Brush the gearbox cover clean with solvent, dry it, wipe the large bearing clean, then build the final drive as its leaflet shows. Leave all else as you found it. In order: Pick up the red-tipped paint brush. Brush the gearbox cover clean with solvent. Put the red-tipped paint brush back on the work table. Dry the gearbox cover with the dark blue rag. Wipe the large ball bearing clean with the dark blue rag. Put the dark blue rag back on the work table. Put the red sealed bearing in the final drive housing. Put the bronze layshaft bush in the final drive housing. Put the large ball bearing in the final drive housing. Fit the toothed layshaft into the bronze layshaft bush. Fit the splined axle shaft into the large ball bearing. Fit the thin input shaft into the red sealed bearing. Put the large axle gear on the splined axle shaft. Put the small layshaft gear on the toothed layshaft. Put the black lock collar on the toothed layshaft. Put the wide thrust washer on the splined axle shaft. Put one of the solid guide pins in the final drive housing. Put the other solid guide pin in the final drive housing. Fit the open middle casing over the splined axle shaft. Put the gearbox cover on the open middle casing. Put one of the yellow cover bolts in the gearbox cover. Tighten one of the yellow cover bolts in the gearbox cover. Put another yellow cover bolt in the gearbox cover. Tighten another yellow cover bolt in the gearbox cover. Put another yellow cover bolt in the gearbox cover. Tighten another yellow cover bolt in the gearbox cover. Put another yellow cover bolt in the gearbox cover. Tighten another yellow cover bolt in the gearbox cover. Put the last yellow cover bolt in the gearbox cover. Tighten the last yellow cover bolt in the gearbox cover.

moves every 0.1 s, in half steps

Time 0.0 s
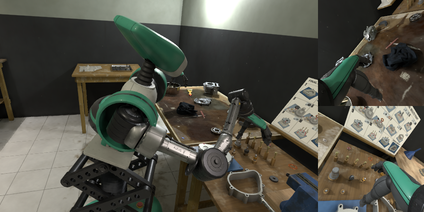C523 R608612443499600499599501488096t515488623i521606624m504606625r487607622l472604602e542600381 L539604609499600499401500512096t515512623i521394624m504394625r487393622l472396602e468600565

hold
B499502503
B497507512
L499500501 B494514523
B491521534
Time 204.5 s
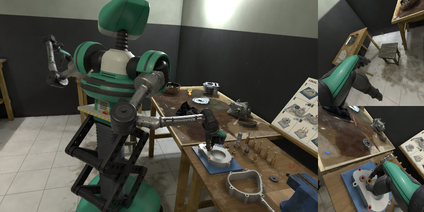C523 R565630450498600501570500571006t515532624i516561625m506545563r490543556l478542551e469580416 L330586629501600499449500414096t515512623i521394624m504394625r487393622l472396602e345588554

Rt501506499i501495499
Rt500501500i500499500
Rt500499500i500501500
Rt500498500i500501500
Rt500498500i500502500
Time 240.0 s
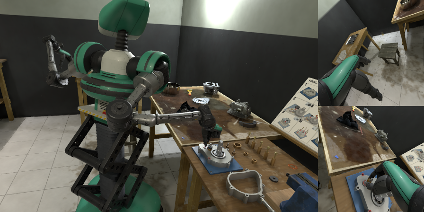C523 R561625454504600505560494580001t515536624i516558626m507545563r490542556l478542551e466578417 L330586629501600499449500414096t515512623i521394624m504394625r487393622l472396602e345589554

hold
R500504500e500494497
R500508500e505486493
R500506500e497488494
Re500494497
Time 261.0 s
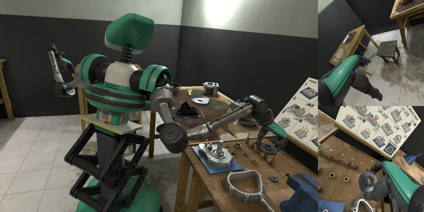C523 R614610425499600499600501506064t515508624i523586625m506586625r490542556l478542551e517598416 L330601629501600499449500414096t515512623i521394624m504394625r487393622l472396602e350607562

R405494538501460501500
R406492539503460503500
R406494539503458503500
R403494539503460503500
R402498541503464503500
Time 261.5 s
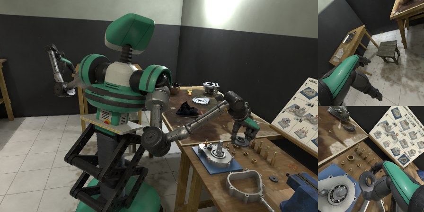C523 R589608435499600499592501540064t515508624i523586625m506586625r490542556l478542551e500605418 L330600629501600500449500414096t515512623i521394624m504394625r487393622l472396602e350607562

R402502541503468503500
R418506534501480501500
R442510526
R470508514
hold
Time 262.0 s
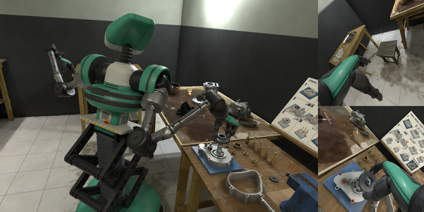C523 R573610442498600500587502550064t515508624i524586625m506586625r490542556l478542551e486610423 L329601629501600499449500414096t515512623i521394624m504394625r487393622l472396602e350607562

R499498501501498501500
hold
hold
R500500500
R503504500
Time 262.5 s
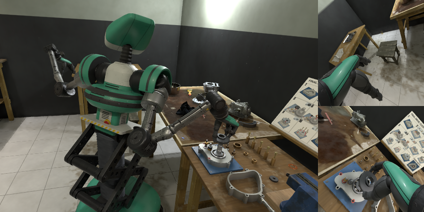C523 R573611442498600500586502551064t515508624i524586625m506586625r490542556l478542551e487610423 L330601629501600499449500414096t515512623i521394624m504394625r487393622l472396602e350607562

R503504500
R501502499
R500502500
R499504501
R499504501
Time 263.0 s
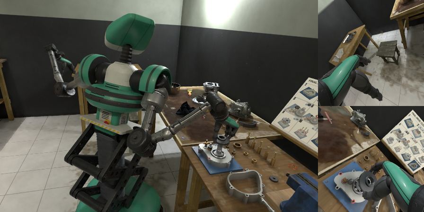C523 R573612442498600500586502551064t515508624i524586625m506586625r490542556l478542551e486610423 L330601629501600499449500414096t515512623i521394624m504394625r487393622l472396602e350607562

R500504500
R500502500
hold
hold
R500512500
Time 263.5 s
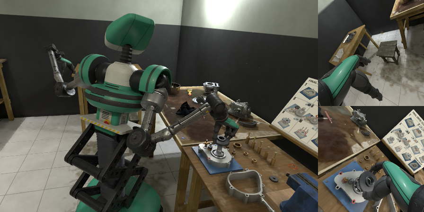C523 R573613442498600500586502551064t515508624i524586625m506586625r490542556l478542551e486610424 L330601629501600499449500414096t515512623i521394624m504394625r487393622l472396602e350607562

R500528500
R500534500
R500534500
R500534500
R500534500
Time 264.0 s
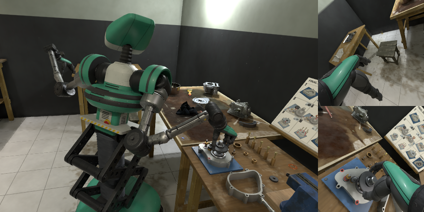C523 R574623442498600500586502551064t515508624i524586625m506586625r490542556l478542551e482614427 L330601629501600499449500414096t515512623i521394624m504394625r487393622l472396602e350607562

R499530501
R499522501
R500510500
R500502500
hold
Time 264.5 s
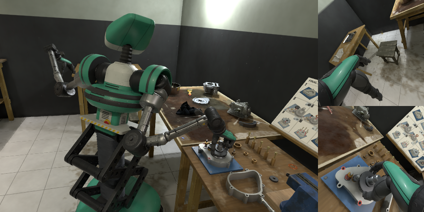C523 R574628442498600500586502551064t515508624i523586625m506586625r490542556l478542551e480615430 L330601629501600499449500414096t515512623i521394624m504394625r487393622l472396602e350607562

hold
R500498500t500515499i500493500m500492499r500501500
Rt500505500i500498500m500497500
Rt500499500i500501500m500501500r500499500
Rt500499500i500501500m500501500r500499500
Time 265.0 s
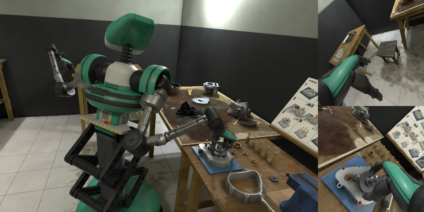C523 R574628442498600500586502551067t515506624i524587625m506588625r490542556l478542551e480615430 L330601629501600499449500414096t515512623i521394624m504394625r487393622l472396602e350607562

Rt500499500i500502500m500502500
Rt500498500i500503500m500502500
Rt500495500i500505500m500505500r500500501l500499501
Rm500504500r500498503
Rr500499506l501498505
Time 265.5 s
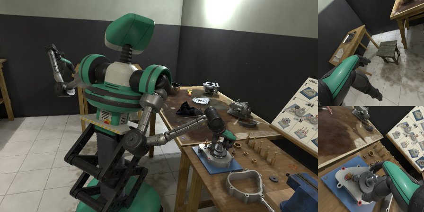C523 R574627442498600500586502551076t515501624i524592625m506593625r490540558l478541552e480615430 L330601629501600499449500414096t515512623i521394624m504394625r487393622l472396602e350607562

Rl501499504
Rr500500503
Rr500500502l500501503
Rr500500502l500500503
Rl500500502
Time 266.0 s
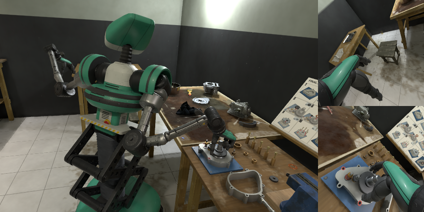C523 R574627442498600500586502551077t514501624i524593625m506593625r490540564l478540558e480615430 L330601629501600499449500414096t515512623i521394624m504394625r487393622l472396602e350607562

Rr500500502l500500501
R499496499l500500501
R499480499r500500502
R500460500
R500444500l501499501
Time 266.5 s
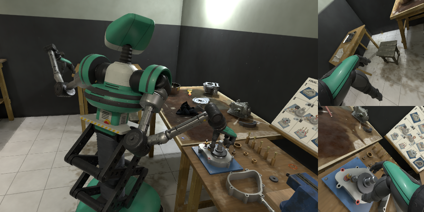C523 R573622442498600500586502551077t515501624i524593625m506593625r490540566l478540559e482614428 L329601629501600499449500414096t515512623i521394624m504394625r487393622l472396602e350607562

R500440500
R500448500
R500462500
R500480500
R500492500
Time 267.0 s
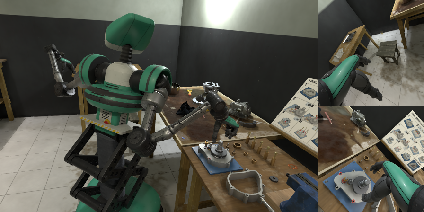C523 R573612442498600500586502551077t515501624i524593625m506593625r491540566l479539560e486610423 L329601629501600499449500414096t515512623i521394624m504394625r487393622l472396602e350607562

hold
hold
hold
Rt501499500i499502500m499494499
Rt500495500i496507500m498474491
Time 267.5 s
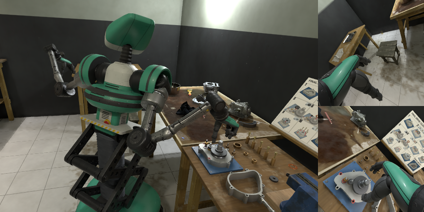C523 R573612442498600500586502551076t515500624i523594625m506589624r491540566l479539560e486610423 L329601629501600499449500414096t515512623i521394624m504394625r487393622l472396602e350607562

Rt500491499i493510499m499460473
Rt500489499i493510499m500461460
Rm501478461
Rm500492481
Rm501498491
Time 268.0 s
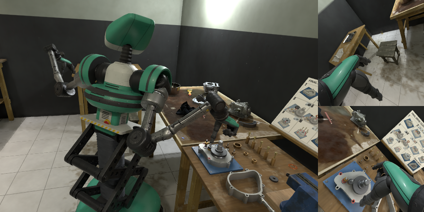C523 R573612442498600500586502551072t515488623i516606624m506544578r491540566l479539560e486610423 L329601629501600499449500414096t515512623i521394624m504394625r487393622l472396602e350607562

Rm500500496
hold
hold
hold
hold
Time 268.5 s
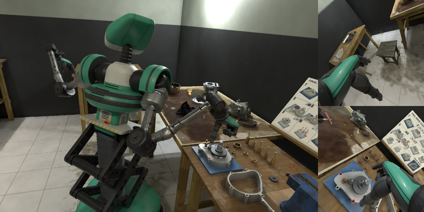C523 R573612442498600500586502551072t515488623i516606624m506544574r491540566l479539560e486610423 L329601629501600499449500414096t515512623i521394624m504394625r487393622l472396602e350607562

hold
hold
hold
R522508488t500510502i499489502
R545516475t500515502i499483500
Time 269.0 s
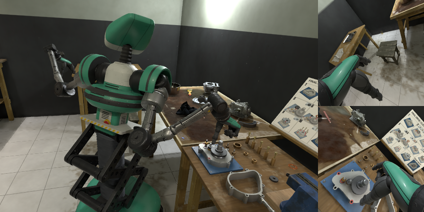C523 R576613440498600500586502551063t515493624i515599625m506544574r491540566l479539560e487610423 L329601629501600499449500414096t515512623i521394624m504394625r487393622l472396602e350607562

R571524462t500515499i500484496
R587530453t500510495i500488489
R596534448t500509489i501489484
R597536447t501510484i501490488
R597536447499500496500t501510487i501497494
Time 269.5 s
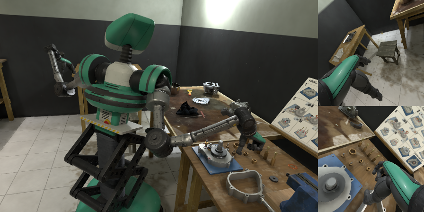C523 R599621427497600500586502551032t516513611i516576608m506544574r491540566l479539560e504607419 L330601629501600499449500414096t515512623i521394624m504394625r487393622l472396602e350607562

R597534447t500505493i500497499
R597534447t500504498
R596536448t500502499i500499499
R584542453t500505499i500497499m500500499r500500499l500500499
R567548464t500502500i500499500m501500500r499500500l500501500
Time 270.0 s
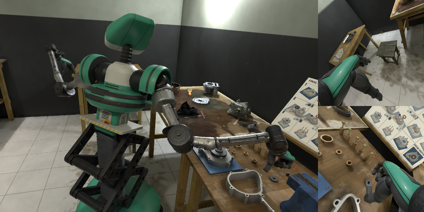C523 R623632414498600500586502551024t516520606i516574607m506544574r490540566l479539559e525601420 L330601629501600499449500414096t515512623i521394624m504394625r487393622l472396602e350607562

R538546479t500501500i500498500r500500499
R515540492i500501500r499500500l500500501
R501524499
R500508500m499500500
hold
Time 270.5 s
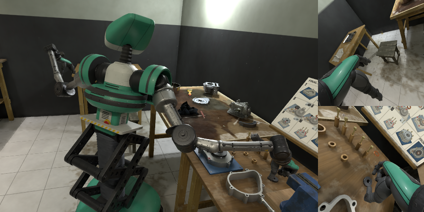C523 R626639413499600500586501551024t516520607i516574607m506544574r489540566l479539560e529602422 L329601629501600499449500414096t515512623i521394624m504394625r487393622l472396602e350607562

Rr501500500
R500502500
R500514500499500499500
R500526500l500500499
R500522500
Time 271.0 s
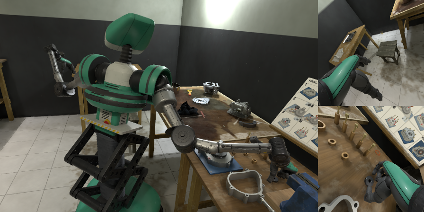C523 R626642413499600499586501551024t516520607i516574607m506544574r490540566l479539560e528603422 L329601629501600499449500414096t515512623i521394624m504394625r487393622l472396602e350607562

hold
hold
hold
R500502500
R500506500
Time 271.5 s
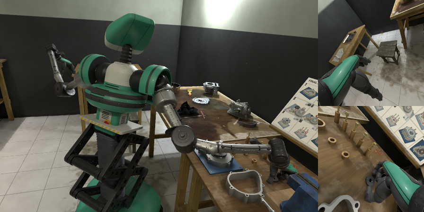C523 R626643413499600499586501551024t516520607i516574607m506544574r490540566l479539559e528604422 L329601629501600499449500414096t515512623i521394624m504394625r487393622l472396602e350607562

R500508500
R500508500
R500508500
R500500500i500500501
Rt501499500
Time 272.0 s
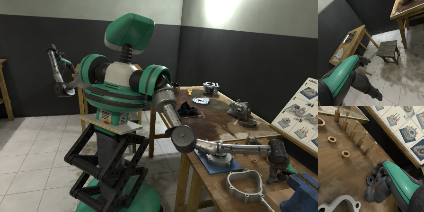C523 R626644413499600499586501551024t516520606i517574607m506544574r490540566l479539559e528604423 L329601629501600499449500414096t515512623i521394624m504394625r487393622l472396602e350607562

R500500500
hold
hold
hold
Rt500504500i500495500
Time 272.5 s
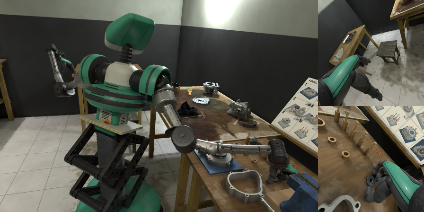C523 R626643413499600499586501551024t517519606i517574607m506544574r490540566l479539559e528604423 L329601629501600499449500414096t515512623i521394624m504394625r487393622l472396602e350607562

hold
Ri501495500
Rt500503500i500495500
Rt500503500
Rt500503500i500495500
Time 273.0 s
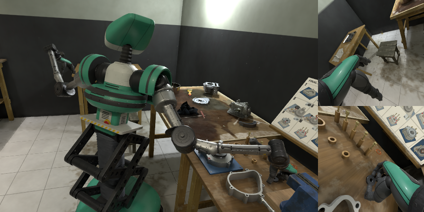C523 R626644413499600499586501551016t517524606i517567608m506544574r490540566l479539559e528604423 L329601629501600499449500414096t515512623i521394624m504394625r487393622l472396602e350607562

Rt500499500i500499500
R500504500t500502499i500497499m500500497r500500498l500500498
R500506500r500500497l501500497
R499506499t501504499i501496499m501500497
R499506499m501500497r500500497l501501497
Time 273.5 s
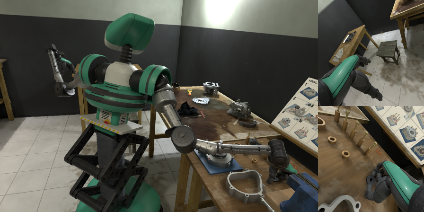C523 R626644413500600499586501551015t517525606i518566607m506544571r491540563l479539557e528604423 L329601629501600499449500414096t515512623i521394624m504394625r487393622l472396602e350607562

Rm500500497r500500497
R500508500m500500497l500500498
Rt500502499m500500497r499500497l500500498
hold
Rm500500497r500501498
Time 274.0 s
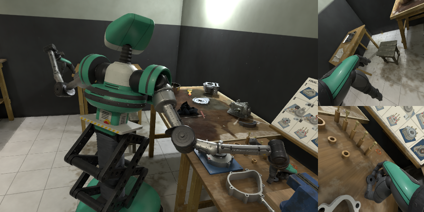C523 R626644413500600499586501551014t517526606i518567607m507544566r490540559l479540553e528604423 L329601629501600499449500414096t515512623i521394624m504394625r487393622l472396602e350607562

R500510500m500501498l500501499
hold
Rr499501499
hold
hold
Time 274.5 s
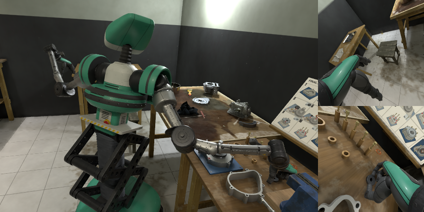C523 R626644413500600499586501551015t517526606i518567607m507545564r490541558l478541552e528604423 L329601629501600499449500414096t515512623i521394624m504394625r487393622l472396602e350607562

R500508500
R500504500
R500494500
R500478500
R500442500
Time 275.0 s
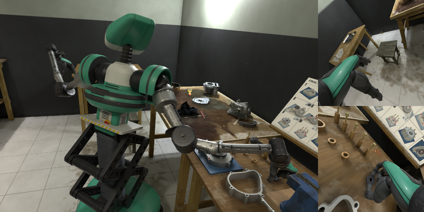C523 R626641413499600499586501551015t517526606i518567608m507545564r490541558l478541552e528603422 L330600629501600499449500414096t515512623i521394624m504394625r487393622l472396602e350607562

R500406500
R496382501
R490378507500496500500
R459406526500484500500
R426444546500472500500
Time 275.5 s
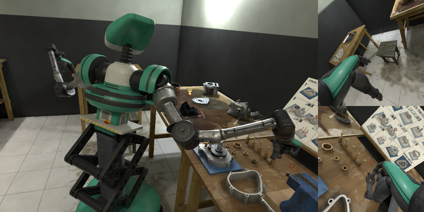C523 R621614416500600499582501557015t517526606i518567608m507545564r490541558l478541552e529596419 L330600629501600500449500414096t515512623i521394624m504394625r487393622l472396602e350607562

R402476556501464501500
R397492562501462501500e435528494
R395502563501460501500
R395504563500460503500
R396504564503460503500e432512497
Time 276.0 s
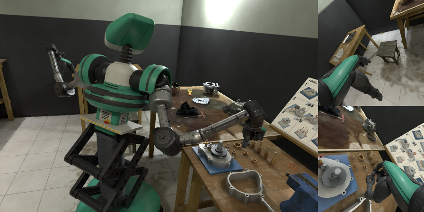C523 R594612432501600498558501581015t517526606i518567608m507545564r490541558l478541552e512604418 L330601629501600500449500414096t515512623i521394624m504394625r487393622l472396602e350607562

R395502566503460503500e428502495
R395502566503460503500e428500498
R398506563503460503500e428492498
R412528555503466503500e433500507
R433550542503474503500
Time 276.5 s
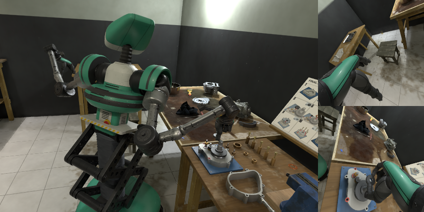C523 R569616448500600498529501596015t517526606i518567608m507545564r490541558l478541552e493604418 L329601629501600500449500414096t515512623i521394624m504394625r487393622l472396602e350607562

R462558524
R487554509501494501500
R499532501501498501500
hold
hold
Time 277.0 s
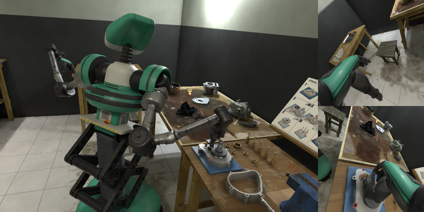C523 R566625450499600499525501597015t517526606i518567608m507545564r490541558l478541552e487608421 L330601629501600499449500414096t515512623i521394624m504394625r487393622l472396602e350607562

hold
R503502500501500501500
R506504500
R503502500500500503500
R500502500
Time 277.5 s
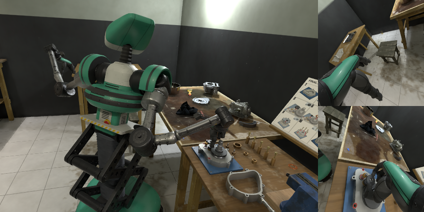C523 R566625450498600500525501597015t517526606i518567608m507545564r490541558l478541552e488607421 L330601629501600499449500414096t515512623i521394624m504394625r487393622l472396602e350607562

R500504500
R500504500
R500504500
R500504500
hold
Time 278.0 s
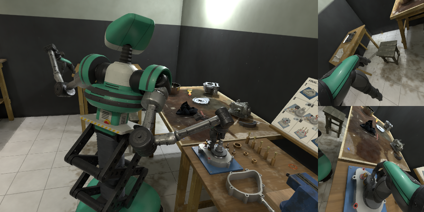C523 R566627450498600500525501597015t517526606i518567608m507545564r490541558l478541552e488608421 L330601629501600499449500414096t515512623i521394624m504394625r487393622l472396602e350607562

hold
R500500500
hold
R500502500
R500506500
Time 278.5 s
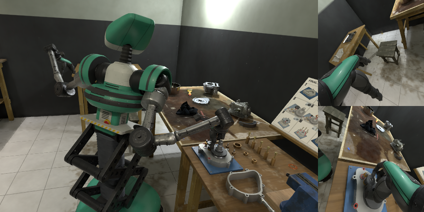C523 R566627450498600500525501597015t517526606i518567608m507545564r490541558l478541552e488608421 L330601629501600499449500414096t515512623i521394624m504394625r487393622l472396602e350607562

R500512500
R500512500
R500508500
R500504500
hold
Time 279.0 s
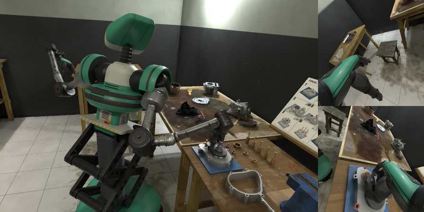C523 R566630450498600500525501597015t517526606i518567608m507545564r490541558l478541552e487609422 L330601629501600499449500414096t515512623i521394624m504394625r487393622l472396602e350607562

hold
hold
Rt500501500i500497499
Rt499500500i500499500
Rt500499500i500501500
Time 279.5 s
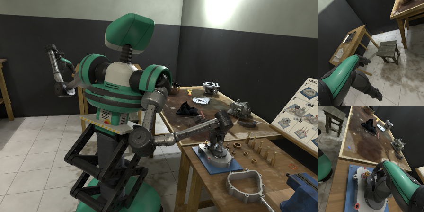C523 R566630450498600500525501597015t517526607i517567608m507545564r490541558l478541552e487609422 L330601629501600499449500414096t515512623i521394624m504394625r487393622l472396602e350607562

Rt500498500i500502500
Rt500497500i500502500
Rt500497500i500503500
Rt500497500i500504500m500500501r500500501l500500501
Rm500499505r500500503l501498503
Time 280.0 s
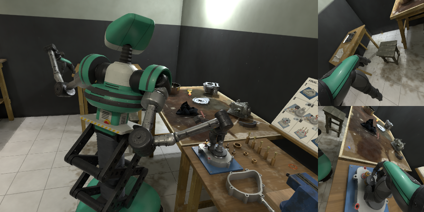C523 R566630450498600500525501597022t517521607i517572608m507545565r490541558l478541553e487609422 L329601629501600499449500414096t515512623i521394624m504394625r487393622l472396602e350607562

Rt499499500i499502500m500500506r500500504
Rm500500506r500500502l501498503
Rm500500505r500500502l500499502
Rr500500502l500500502
Rl500500502
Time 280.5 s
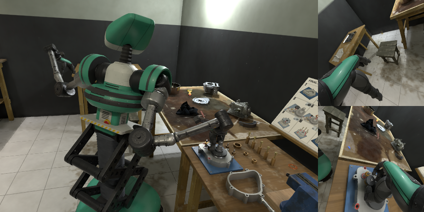C523 R566630450498600500525501597023t516521607i516573608m507544573r490541563l479539557e487609422 L329601629501600499449500414096t515512623i521394624m504394625r487393622l472396602e350607562

Rr500500502
Rr500500502l500500502
R500486500t501505500i501495500m500500501r500499503
R500464500r500499502
R506440497i501494500
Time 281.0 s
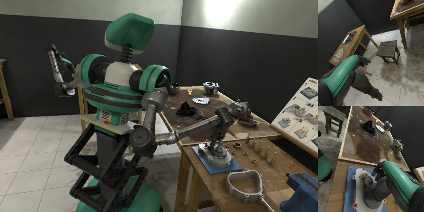C523 R566625450498600500525501597017t517525607i517569608m507544574r490540566l478539559e488608421 L330601629501600499449500414096t515512623i521394624m504394625r487393622l472396602e350607562

R516422494500504500500
R543434482500510500500t500501500
R581464470500518500500t500502500
R605488461500524500500t500500499i500498499
R613498457500528500500t500502498i500496498m500500498r500500498l501501499
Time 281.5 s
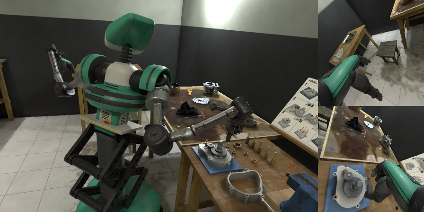C523 R584613443497600500538501592013t517527606i518565608m507544574r490540566l478539559e503601416 L330601629501600499449500414096t515512623i521394624m504394625r487393622l472396602e350607562

R614500456499528499500t500501500i499500500m500499500r501500500l501500500
R614500456497528497500i500501500r500500501
R615500457497528497500i500502501m500500501r500500501l500500501
R615500457499528499500
R615502457500526497500e579464512
